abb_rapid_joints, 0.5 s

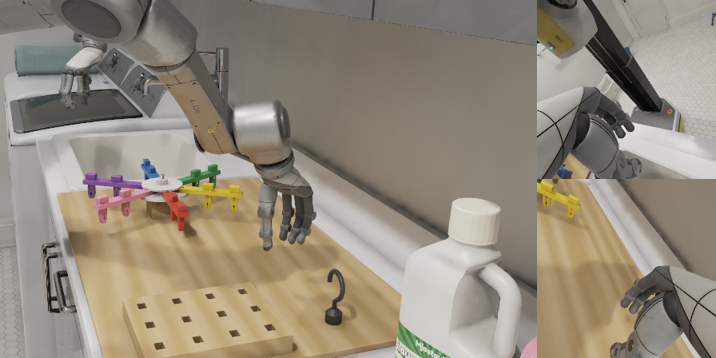R joints 88 77 -119 108 75 -19 28, 632 -375 102, -10 -5 -99, 85 51 -11, 52, tips 13 17 134, 25 85 135, 7 85 135, -11 85 132. L joints 84 92 -99 102 135 -87 -121, 444 485 186, 0 0 -100, 73 69 0, 38, tips 14 -23 134, 26 -77 136, 7 -77 136, -11 -43 71. Torso joints 889. Base. Camera 146 -1330 541, 42 86 -30, 90 -42 4
T_ROB_R: MoveAbsJ [88.0,77.1,-119.1,107.6,74.9,-18.8,27.6], vmax, fine, tool0;
T_ROB_R: g_MoveTo 51.7;
T_ROB_R: Set_thumb [13.1,16.8,133.7];
T_ROB_R: Set_index [24.9,84.6,135.3];
T_ROB_R: Set_middle [6.7,84.9,135.2];
T_ROB_R: Set_ring [-11.4,85.0,131.5];
T_ROB_L: MoveAbsJ [84.2,91.9,-98.5,101.5,135.3,-86.8,-121.4], vmax, fine, tool0;
T_ROB_L: g_MoveTo 37.7;
T_ROB_L: Set_thumb [14.1,-23.5,134.2];
T_ROB_L: Set_index [26.1,-77.4,135.6];
T_ROB_L: Set_middle [7.1,-77.4,135.5];
T_ROB_L: Set_ring [-11.0,-43.3,71.2];
Set_torso [888.5];
Set_base [0.0,0.0,0.0];

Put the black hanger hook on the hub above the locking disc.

T_ROB_R: MoveAbsJ [70.8,81.9,-106.4,95.8,52.9,-20.5,60.1], vmax, fine, tool0;
T_ROB_R: Set_thumb [13.1,16.5,133.8];
T_ROB_R: Set_index [24.9,84.9,135.3];
T_ROB_R: Set_ring [-11.4,84.5,131.5];
T_ROB_L: MoveAbsJ [84.2,91.8,-98.5,101.4,135.3,-86.8,-121.4], vmax, fine, tool0;
T_ROB_L: Set_thumb [13.6,-23.4,134.2];
T_ROB_L: Set_index [26.1,-77.0,135.6];
T_ROB_L: Set_middle [7.1,-76.7,135.5];
T_ROB_L: Set_ring [-11.0,-43.3,71.3];
Set_base [0.1,0.0,0.0];
